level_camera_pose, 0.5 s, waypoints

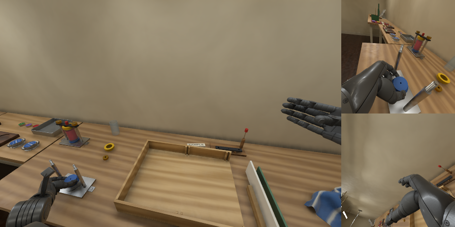R 308 140 270, -94 -15 32, 30 11 95, 96, tips 15 -12 123, 21 106 124, 4 106 125, -13 107 122, -28 104 102. L -450 541 366, 21 65 73, 96 -1 -27, 26, tips 15 -19 124, 15 -75 125, 6 -45 63, -10 -42 56, -22 -42 51. Base. Head 27 29. Camera 596, 0 49 87, 100 0 0
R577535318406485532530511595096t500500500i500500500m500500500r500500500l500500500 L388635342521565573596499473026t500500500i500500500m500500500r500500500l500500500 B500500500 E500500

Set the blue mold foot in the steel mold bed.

R577535317406485532530511595096 L388638341521565573596499473011t501485498i502514498 B499499500
